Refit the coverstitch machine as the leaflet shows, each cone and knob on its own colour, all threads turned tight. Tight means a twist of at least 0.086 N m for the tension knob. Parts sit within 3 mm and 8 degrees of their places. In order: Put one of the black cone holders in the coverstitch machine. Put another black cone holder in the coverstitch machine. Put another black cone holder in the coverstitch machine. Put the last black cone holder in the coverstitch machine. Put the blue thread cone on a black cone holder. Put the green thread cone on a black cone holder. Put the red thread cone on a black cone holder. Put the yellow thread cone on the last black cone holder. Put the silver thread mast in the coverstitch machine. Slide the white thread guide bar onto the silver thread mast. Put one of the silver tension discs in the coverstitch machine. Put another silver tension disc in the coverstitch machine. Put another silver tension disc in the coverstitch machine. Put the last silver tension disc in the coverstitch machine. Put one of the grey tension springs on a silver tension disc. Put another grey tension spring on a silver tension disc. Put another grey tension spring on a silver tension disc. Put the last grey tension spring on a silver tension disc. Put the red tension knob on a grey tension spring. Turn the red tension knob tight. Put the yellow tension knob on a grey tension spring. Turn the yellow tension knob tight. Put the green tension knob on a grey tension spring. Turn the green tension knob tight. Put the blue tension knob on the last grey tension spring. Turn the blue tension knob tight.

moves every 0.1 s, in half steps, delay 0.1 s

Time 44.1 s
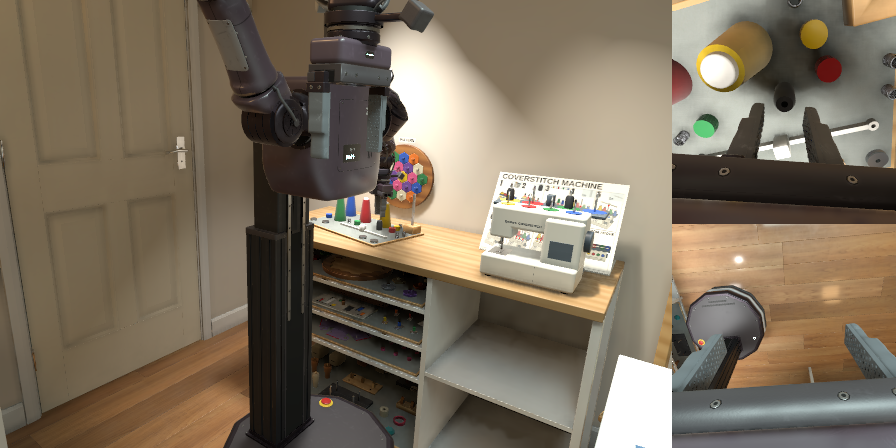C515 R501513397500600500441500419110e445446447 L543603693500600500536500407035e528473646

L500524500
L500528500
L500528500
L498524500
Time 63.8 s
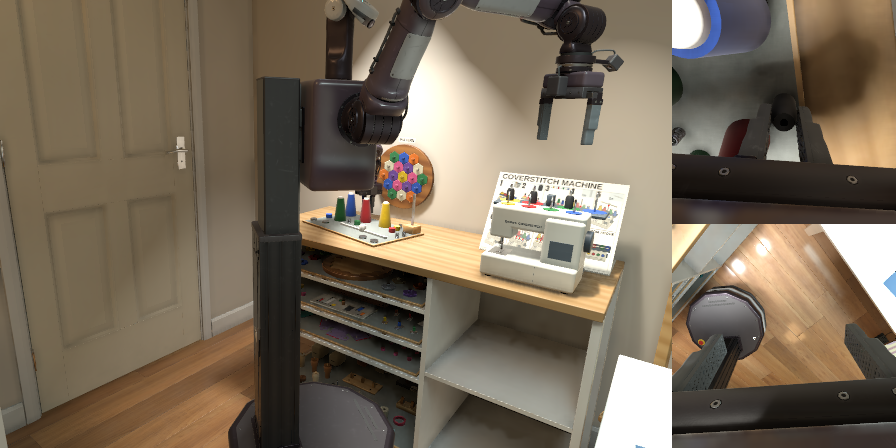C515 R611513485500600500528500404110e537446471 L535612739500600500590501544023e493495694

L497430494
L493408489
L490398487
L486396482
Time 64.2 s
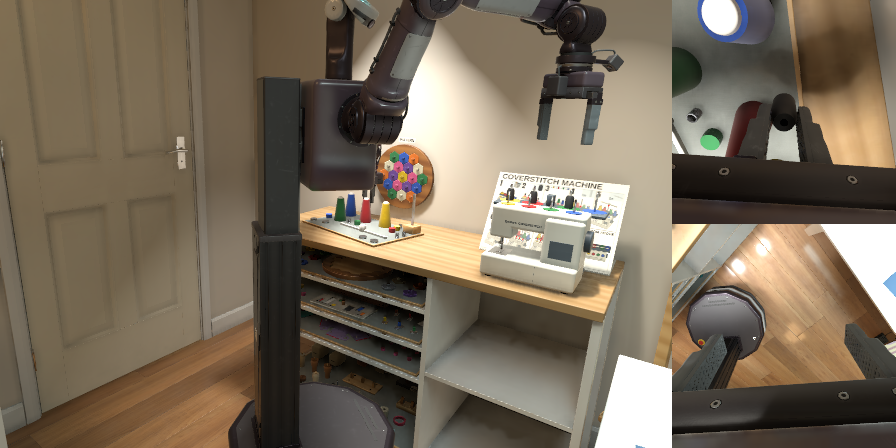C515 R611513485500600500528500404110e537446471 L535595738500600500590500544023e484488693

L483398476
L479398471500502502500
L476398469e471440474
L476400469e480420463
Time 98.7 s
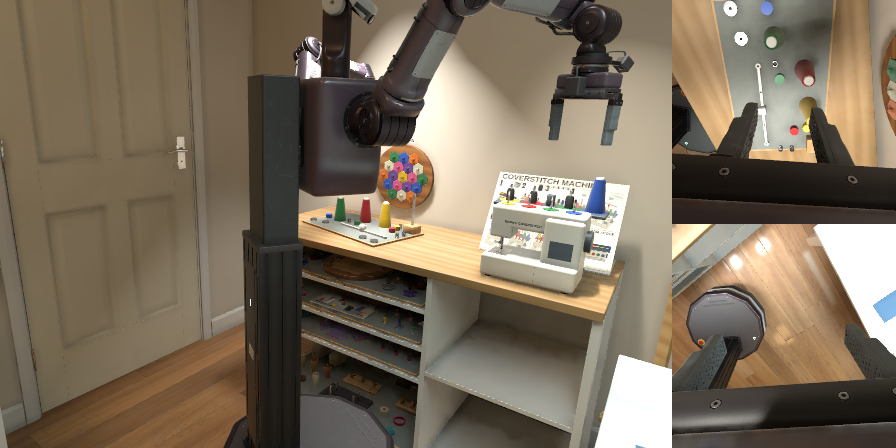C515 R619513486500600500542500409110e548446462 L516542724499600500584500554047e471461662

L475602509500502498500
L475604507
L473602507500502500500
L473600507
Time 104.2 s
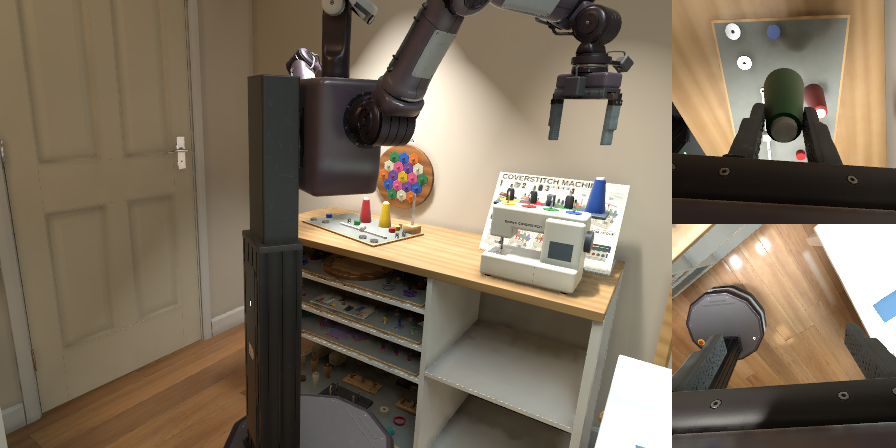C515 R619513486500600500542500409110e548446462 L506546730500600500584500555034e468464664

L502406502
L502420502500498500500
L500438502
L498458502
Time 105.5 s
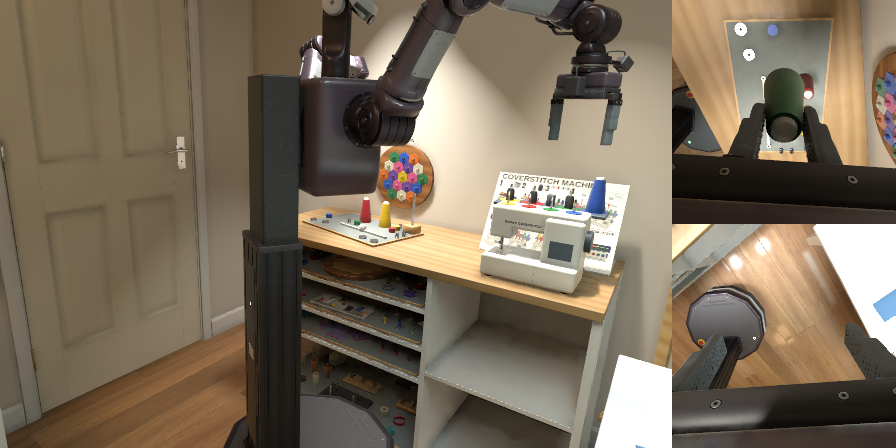C515 R618513483500600500539500408110e546446461 L511529731500600500584500554034e480457659

B500500471
B500500463
B499500456
B499500450
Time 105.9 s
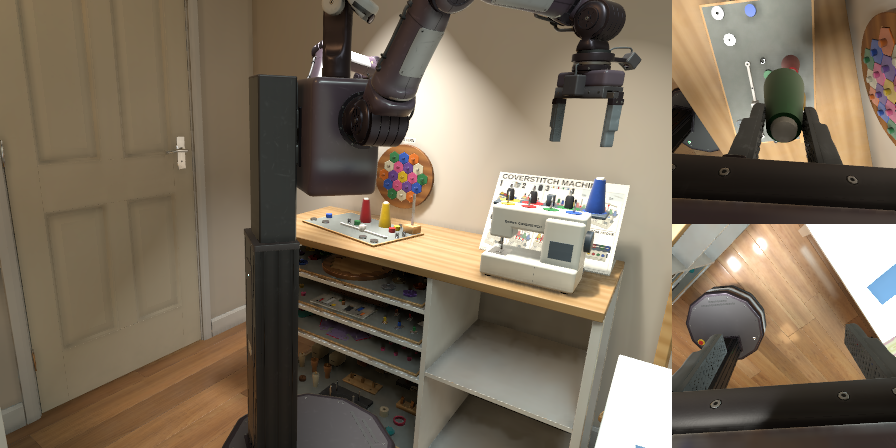C515 R609513467500600500528500404110e537446454 L534529726500600500590500543034e492457658

B500500443
B500500437
B499500432
B499499429
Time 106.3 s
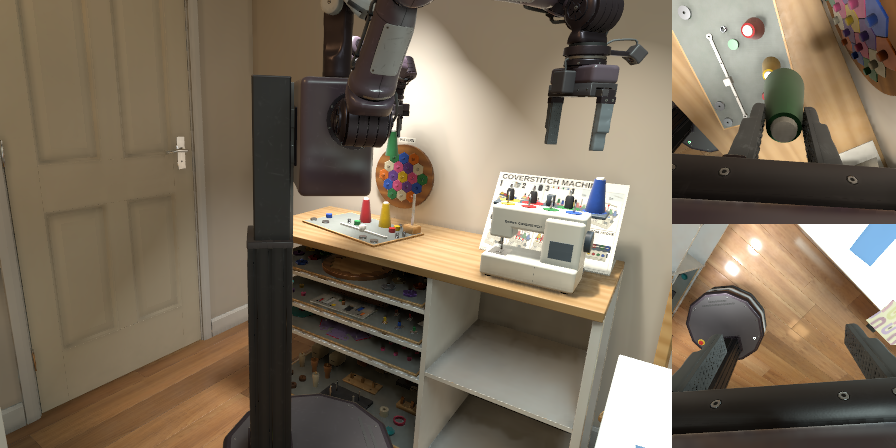C515 R591513443500600500508500400110e518446446 L569529712500600500597500524034e514457654

B500499425
B500500423
B499500421
B499500420
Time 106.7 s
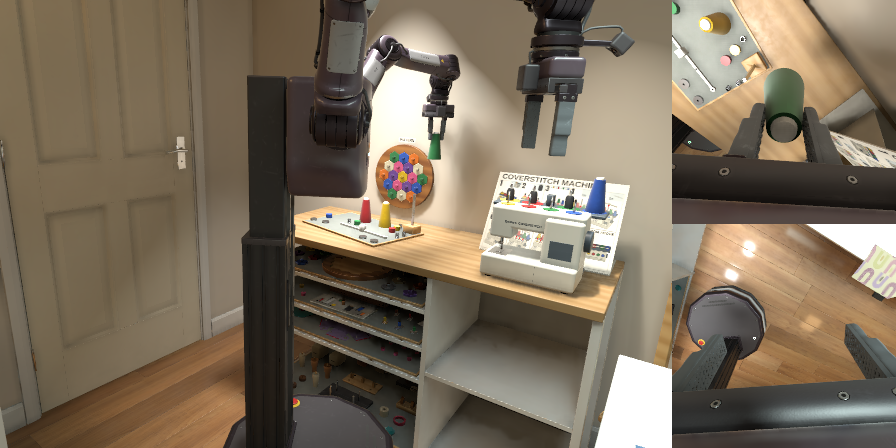C515 R564513420500600500484500401110e494446440 L607529686500600500600500500034e540457643

B499500420
B500500421
B500500423
B499500426
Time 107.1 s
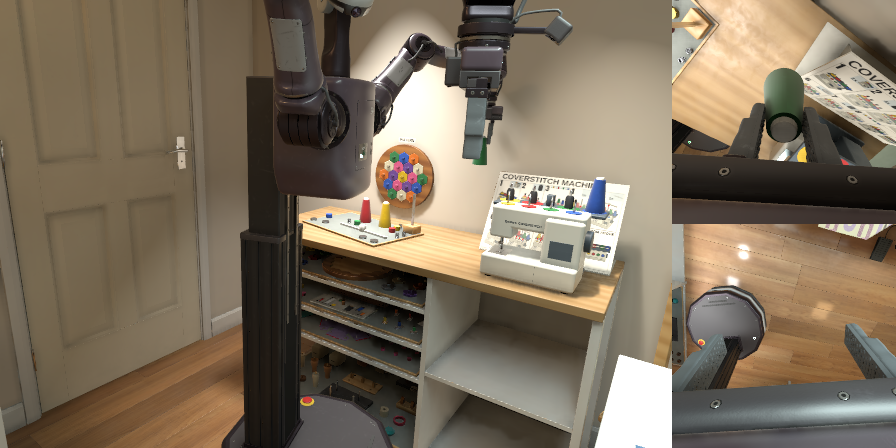C515 R535513405500600500463500407110e468446440 L635529656500600500598500479034e562457626

B499500430
B500500435
B500500440
B499500445
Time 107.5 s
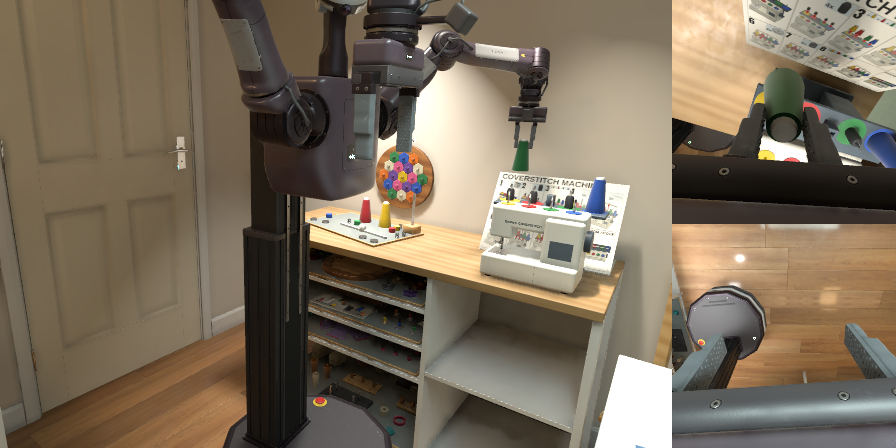C515 R506513397500600500445500417110e447446446 L655529623500600500591500459034e578457608

B499500452
B500500459
B500500466
B500500474
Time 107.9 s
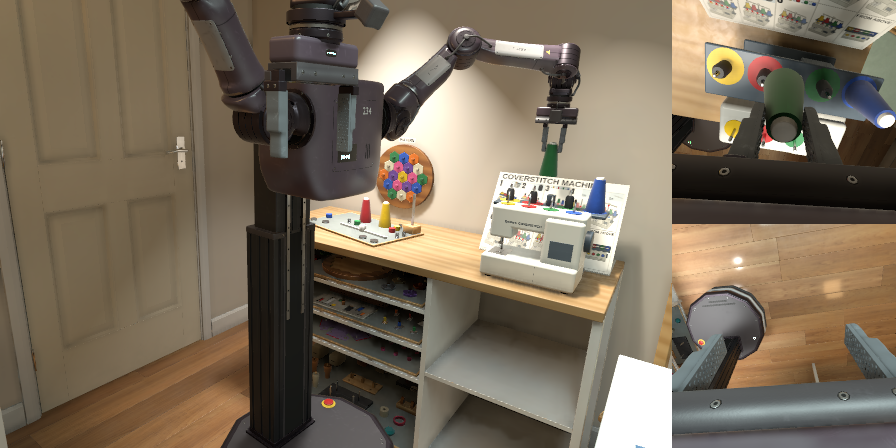C515 R486513396500600500434500425110e434446451 L663529599500600500585500447034e585457595

B500500483
B500500491
hold
hold
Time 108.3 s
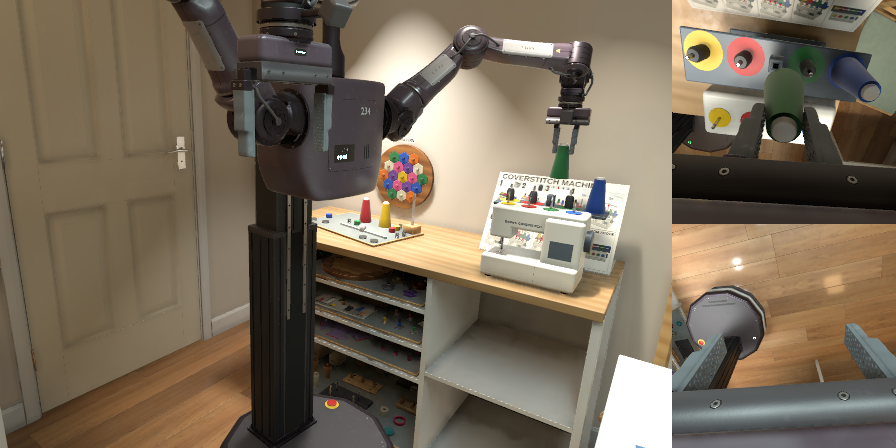C515 R481513396500600500432500427110e431446453 L665529593500600500583500445034e587457592

hold
hold
hold
L507504493
L520514488
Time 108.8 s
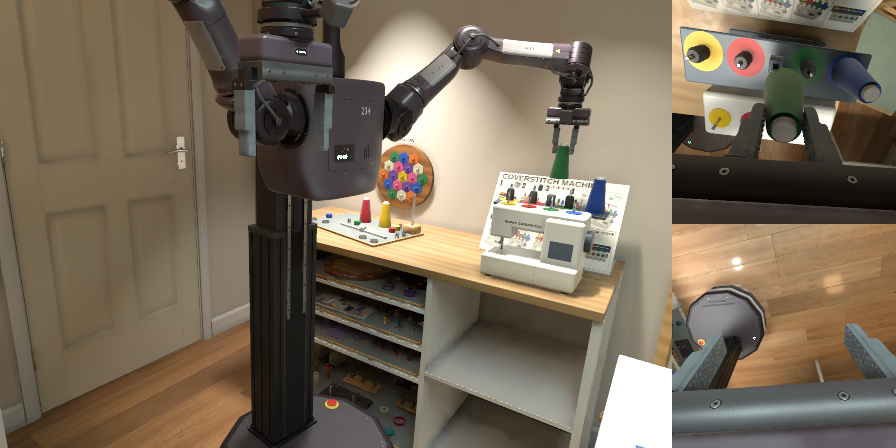C515 R481513396500600500432500427110e431446453 L666529593500600500583500445034e588458591

L530522488
L534524488
L527520491
L517512496
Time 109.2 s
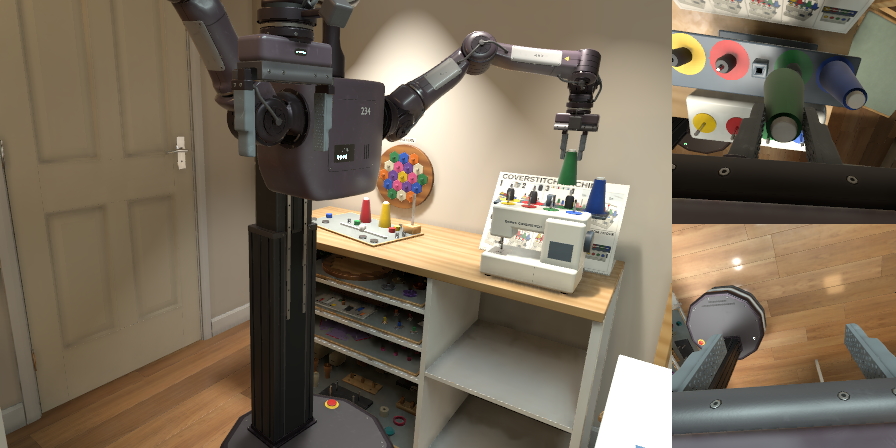C515 R482513396500600500432500427110e431446453 L674535590499600500583501445034e594463585

L504502500
hold
L496496501
hold
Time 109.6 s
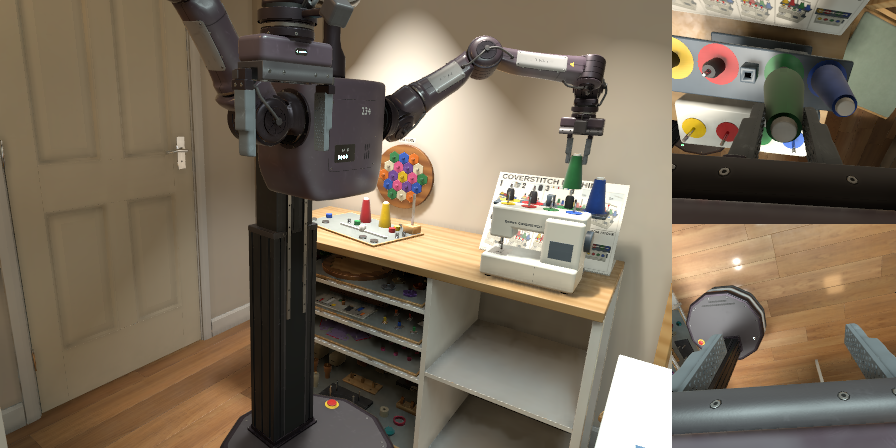C515 R481513396500600500432500427110e431446453 L675535590500600500583500445034e595464585

L498500500
L498508500
L498520500
L496532500
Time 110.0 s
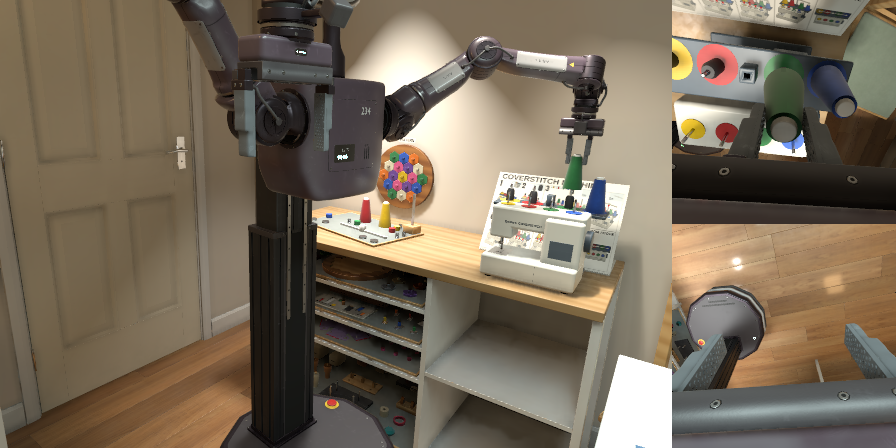C515 R481513396500600500432500427110e431446453 L675538590500600500583500445034e595465586

L496538501
L496538501
L496534500
L496528500
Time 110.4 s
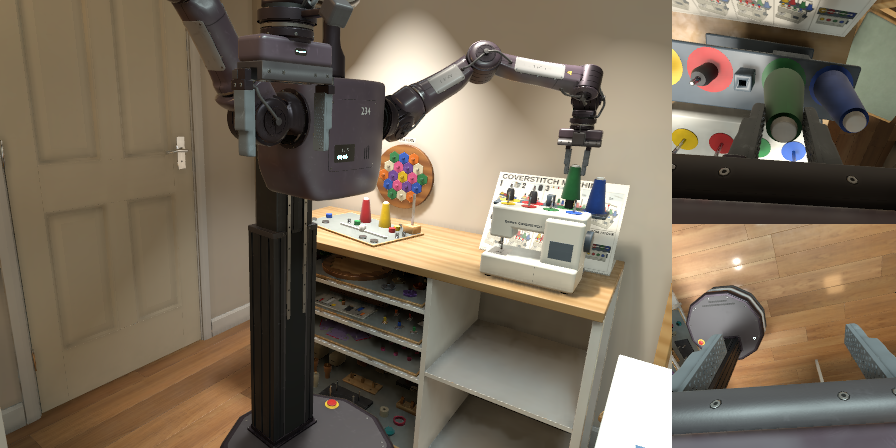C515 R481513396500600500432500427110e431446453 L675547590500600500583500445034e596468589

L496520500
L496514501
L496508500
L498504500
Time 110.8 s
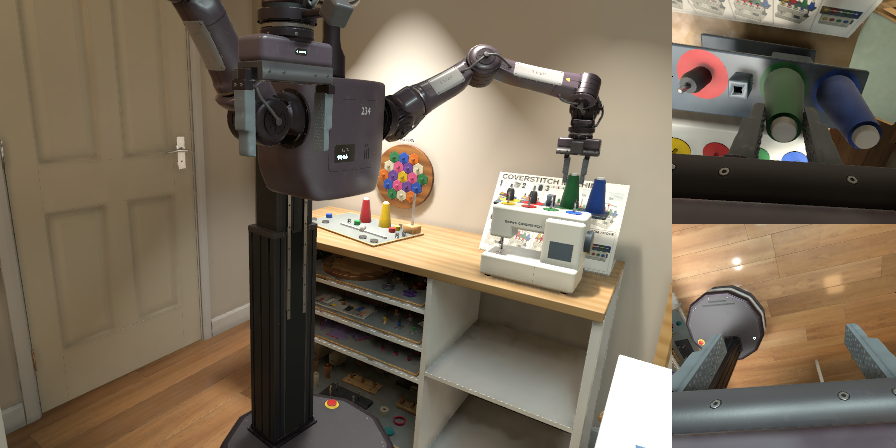C515 R481513396500600500432500427110e431446453 L675551590500600500583500445034e596469591

hold
hold
hold
L496498501500500498513
hold
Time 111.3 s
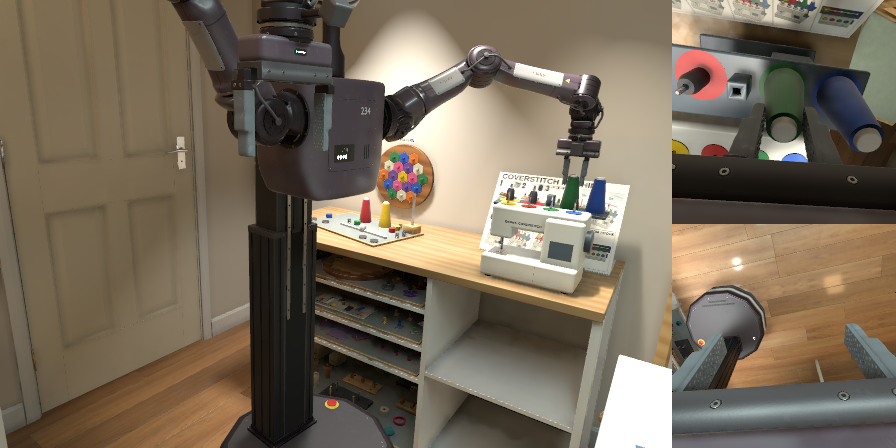C515 R481513396500600500432500427110e431446453 L675551590500600500583500445034e596469591

L496498500500500500500
hold
L498498500
hold
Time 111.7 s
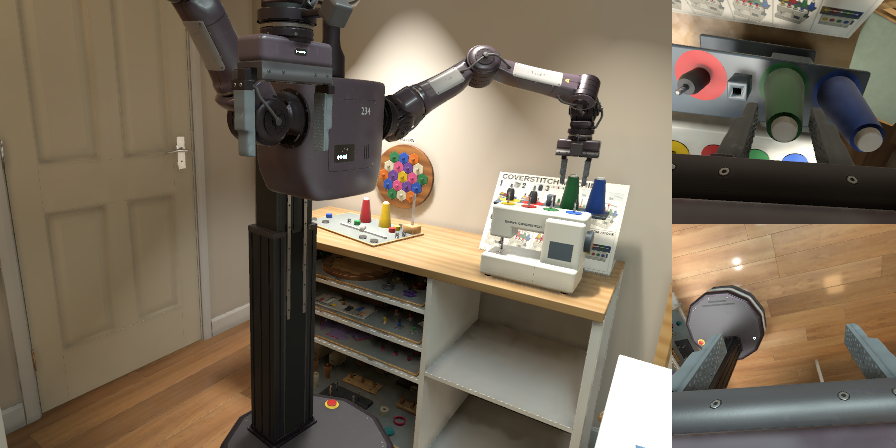C515 R481513396500600500432500427110e431446453 L675551590500600500583500445047e596469591

L496488501
L495470505
L495450507500498500500
L493438507
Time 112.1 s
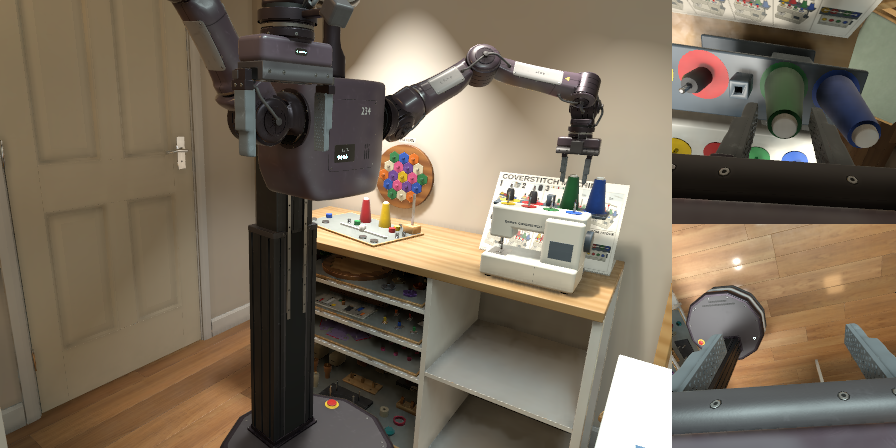C515 R481513396500600500432500427110e431446453 L675547591500600500583500445047e595467590

L493440505500498500500
L496456503
L496476503
hold
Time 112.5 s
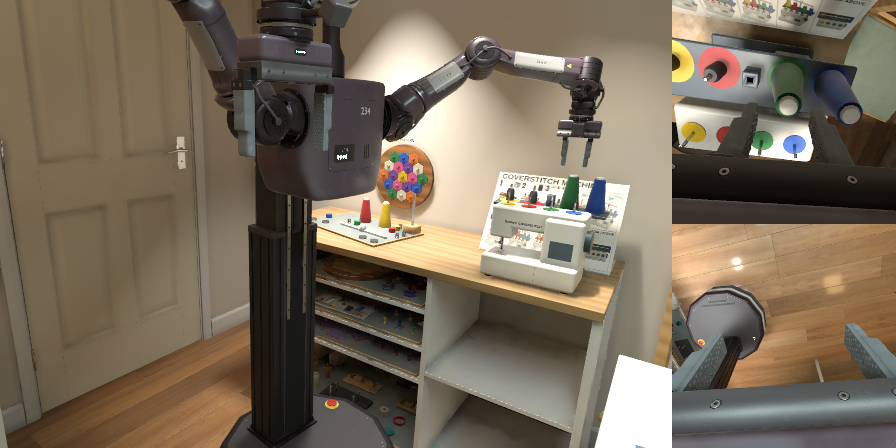C515 R481513396500600500432500427110e431446453 L674536592500600500584500446047e594464586

hold
L498498502
hold
hold
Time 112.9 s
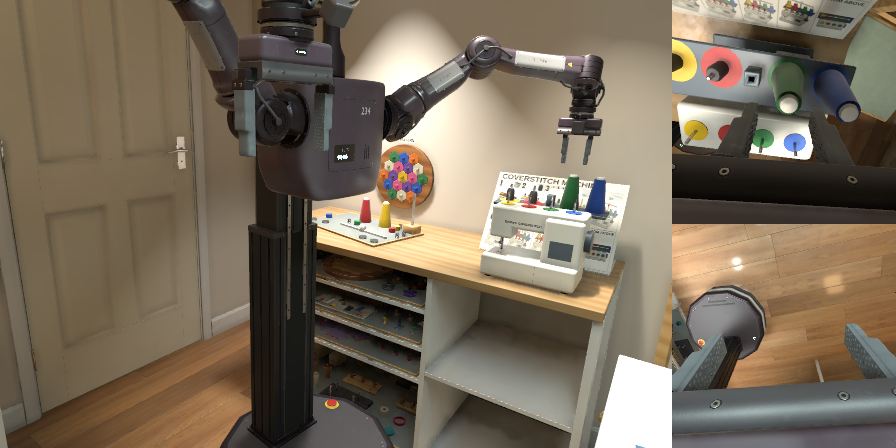C515 R481513396500600500432500427110e431446453 L674536592500600500584500446047e594464586

B500500502
L496498500 B498499509
B496499520
B495498531
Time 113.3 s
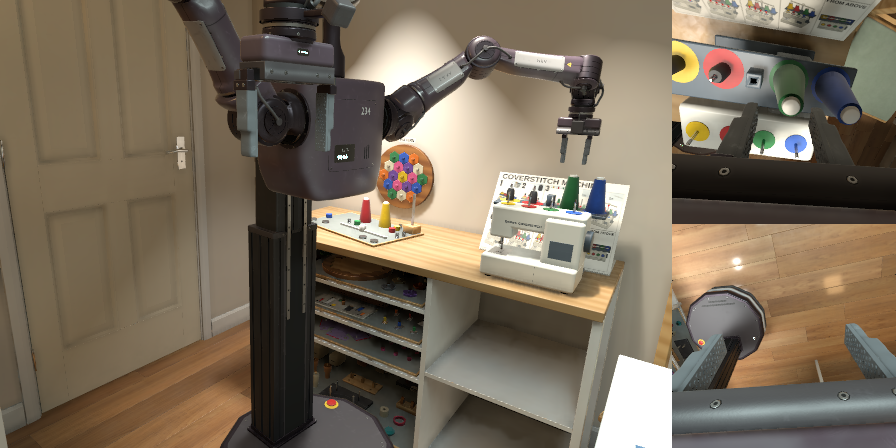C515 R484513396500600500433500426110e433446452 L673536595500600500585500447047e592464590

B494497540
B492496548
B490496555
B489495562
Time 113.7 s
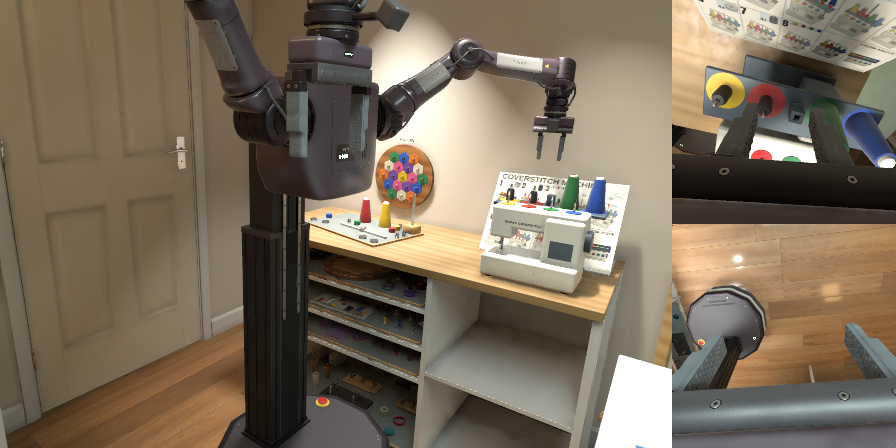C515 R503513399500600500445500416110e443446447 L658536626500600500592500461047e581464606

B489495568
B488494573
B487494576
B487494577
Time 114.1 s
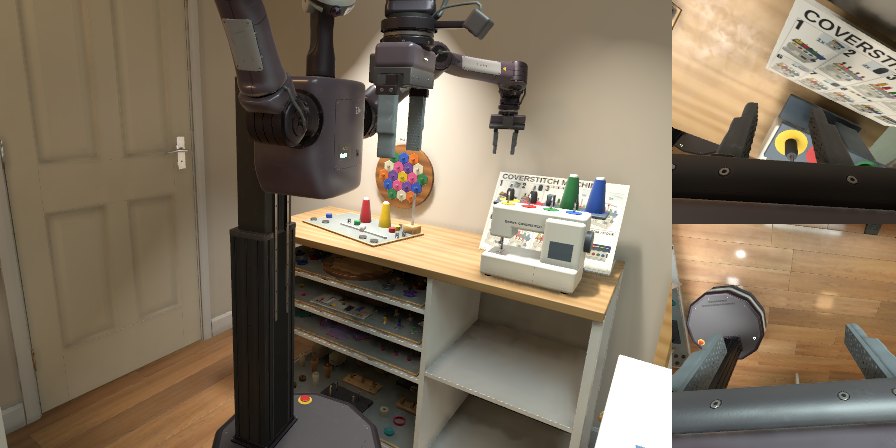C515 R525513407500600500463500407110e460446442 L634536660500600500598500480047e558464628

B487494577
B487494576
B488494574
B489494570
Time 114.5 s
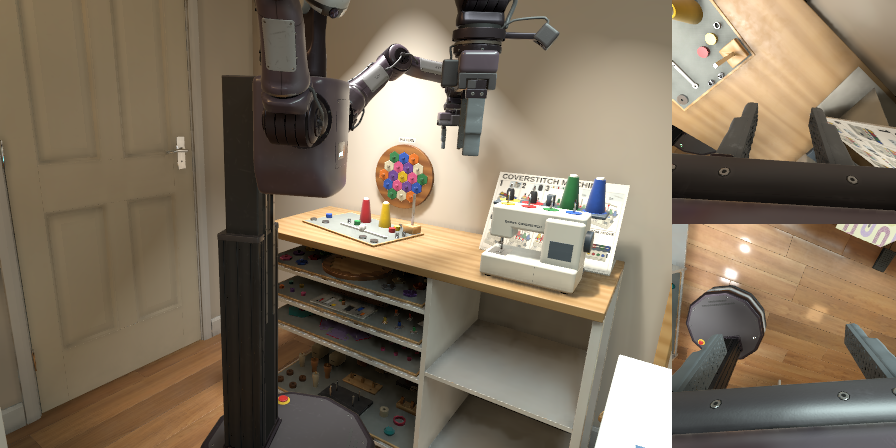C515 R550513423500600500486500401110e478446441 L596536694500600500600500504047e530464645

B489495564
B490496557
B492496551
B493497543
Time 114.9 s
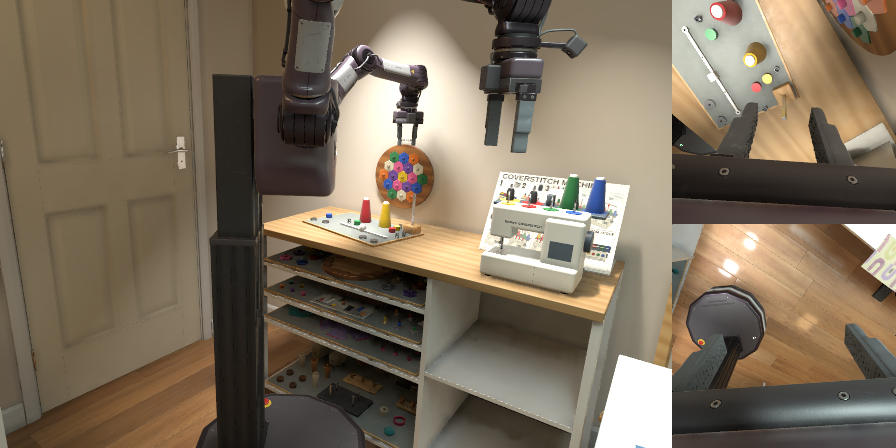C515 R567513439500600500505500400110e493446444 L560536715500600500597500523047e506464654

B494498533
B496498523
B498499513
hold
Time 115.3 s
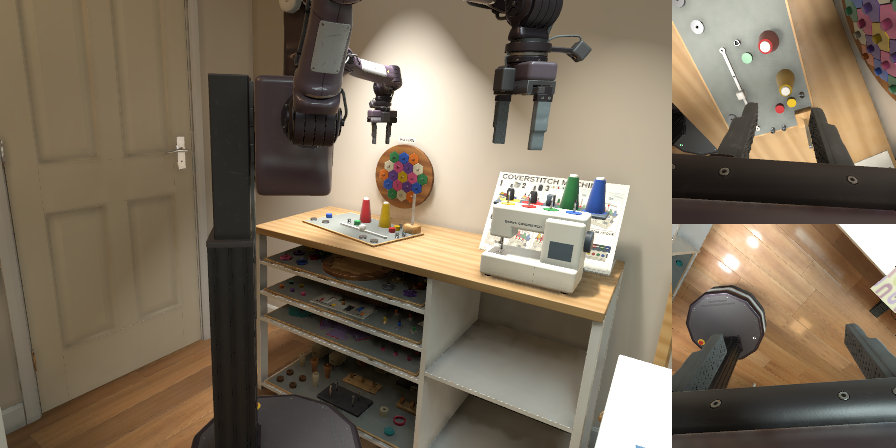C515 R574513449500600500514500401110e498446445 L541536722500600500595500532047e495464656

hold
hold
hold
hold
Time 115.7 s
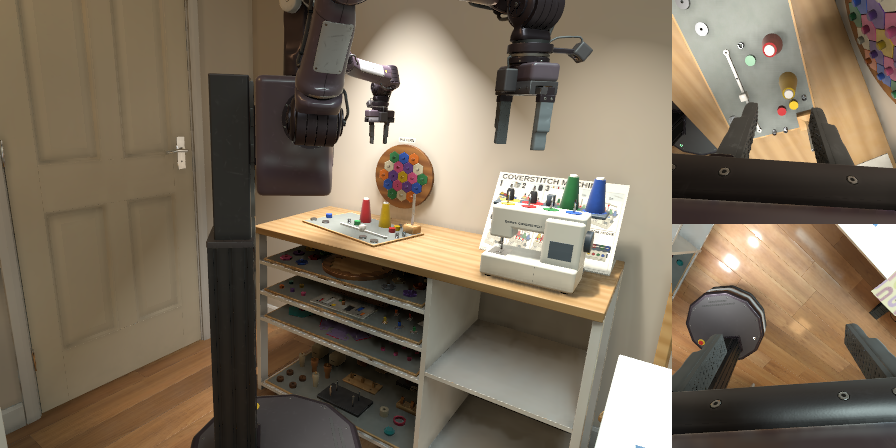C515 R574513449500600500515500401110e498446445 L541536722500600500595500532047e496464656

L494518497
L490544499
L486570502500498500500
L481590504
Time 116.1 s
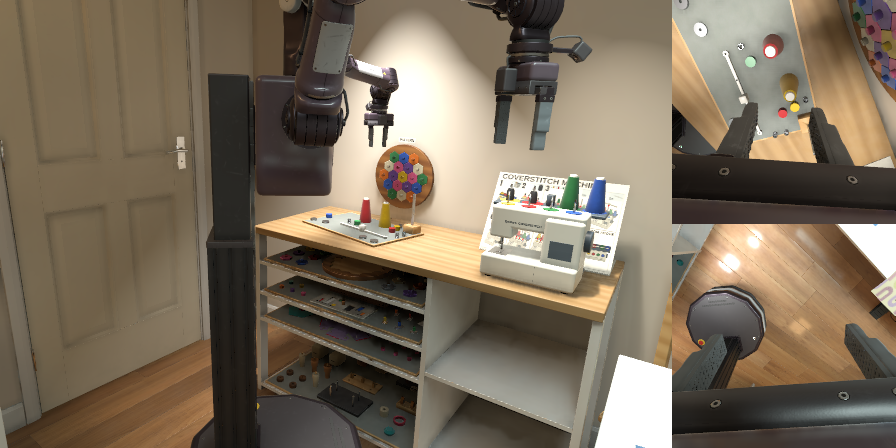C515 R574513449500600500515500401110e498446445 L539545722500600500595500533047e492467659

L479602503500498500500
L479602503500496500500
L479602503
L480600501502498498500
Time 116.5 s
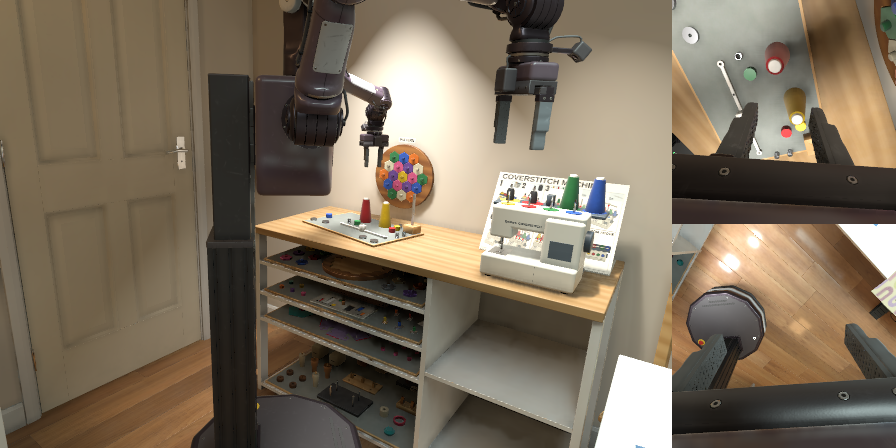C515 R574513449500600500515500401110e498446445 L535565723499600499594501534047e487476666

L481588504502496498500
L484574502
L488552500
L492530499
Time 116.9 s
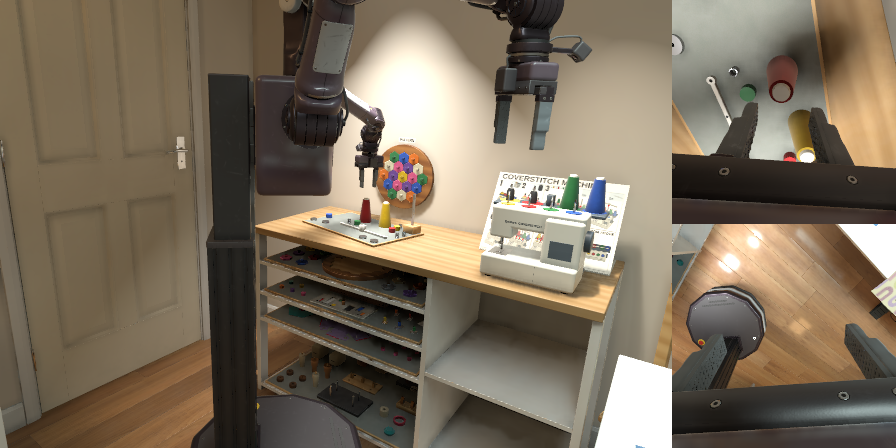C515 R574513449500600500515500401110e498446445 L532586724500600500593500536047e486484670

L496512500
hold
hold
L499512496
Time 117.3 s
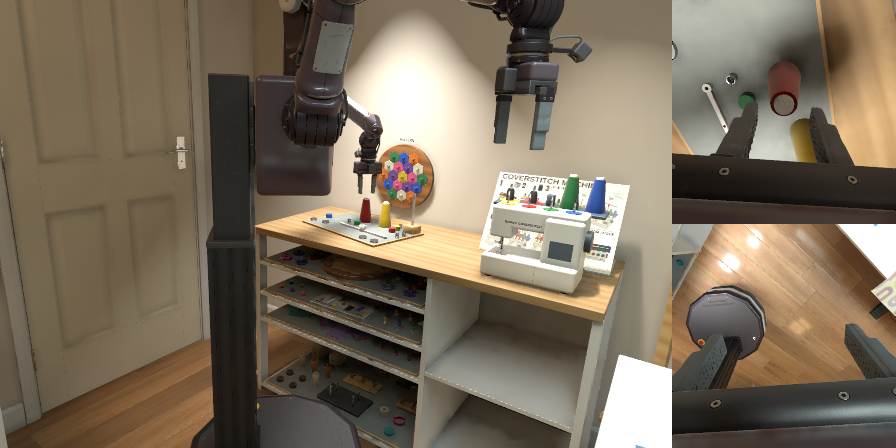C515 R574513449500600500515500401110e498446445 L532588725500600500593500536047e486486670

L499528496
L498536498
L498534500
L498530498
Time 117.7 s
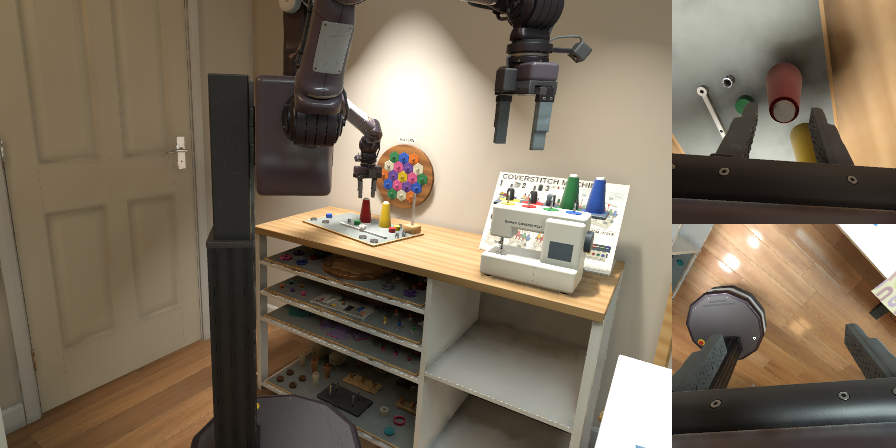C515 R574513449500600500515500401110e498446445 L532594724500600500593500536047e487489670

L498524498500498500500
L498516498
L498508498
L498502498
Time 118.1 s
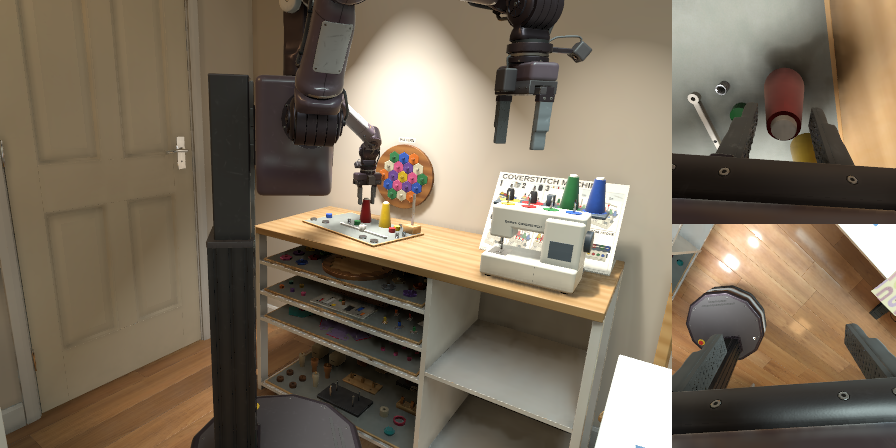C515 R574513449500600500515500401110e498446445 L532600725500600500593501537047e489492671

hold
hold
L498498498500500500497
hold
hold
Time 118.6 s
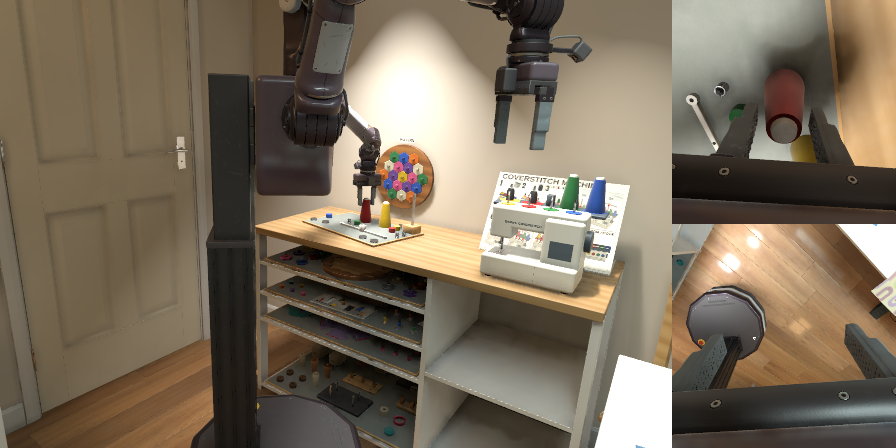C515 R574513449500600500515500401110e498446445 L532600725500600500593500537047e489492671

hold
L498496498500500500497
hold
L498496498500500500497
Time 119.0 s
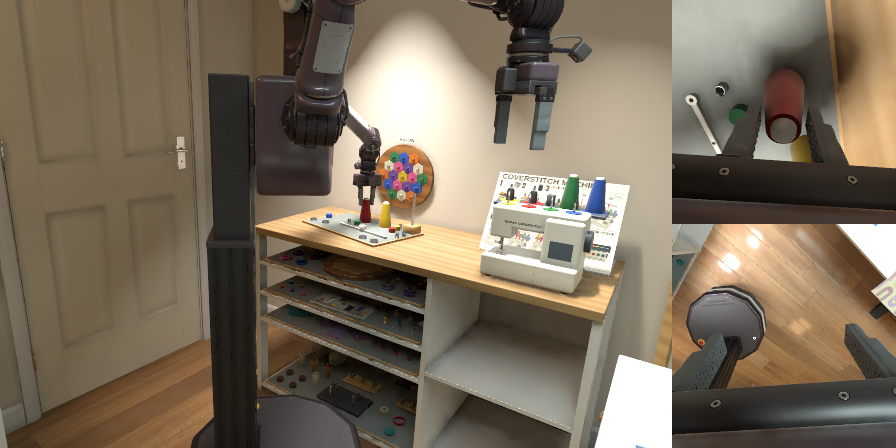C515 R574513449500600500515500401110e498446445 L532600725500600499593501537041e489492671

hold
L499498496500500500497
hold
L498498498500502498497
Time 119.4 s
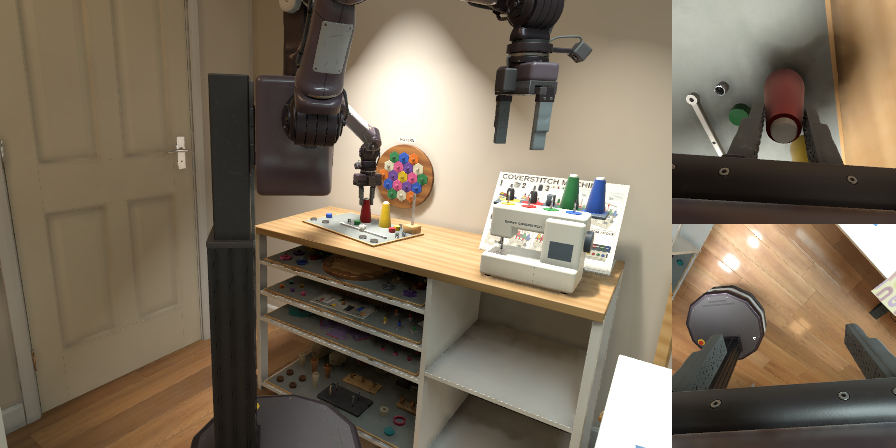C515 R574513449500600500515500401110e498446445 L532600724499600499593501537035e489492671

hold
L498494498500500500497
L498480498
L498458498
